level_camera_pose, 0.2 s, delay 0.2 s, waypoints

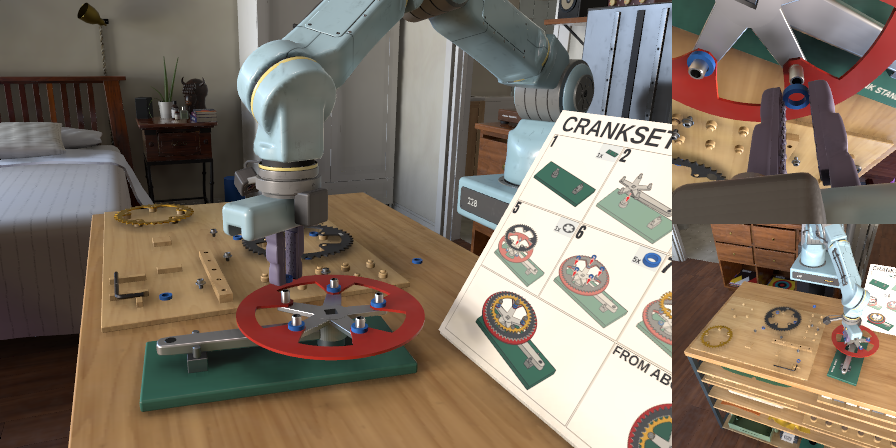R -49 230 592, 1 100 -1, -63 0 -78, 15. Base. Camera 1156, 0 29 96, 100 -1 0
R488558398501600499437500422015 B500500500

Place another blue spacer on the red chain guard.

R488560398501600499437499423009 B500501500
